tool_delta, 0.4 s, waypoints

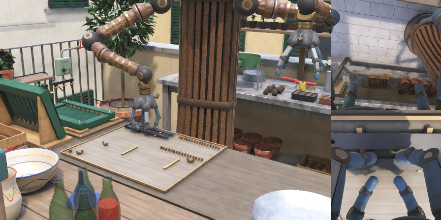R -101 682 1816, 0 100 0, 17 0 -99, 53, tips 0 -37 179, 37 0 179, 0 36 178, -36 0 179. L 593 324 1583, 0 100 0, -95 0 -31, 195, tips 0 110 179, 110 0 179, 0 -110 179, -110 0 179. Base. Camera 728, 0 31 95, 100 -1 0

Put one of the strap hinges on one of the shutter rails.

R499501515500500500501t500500500i500500500m500500500r500500500 L500500500 B500500500
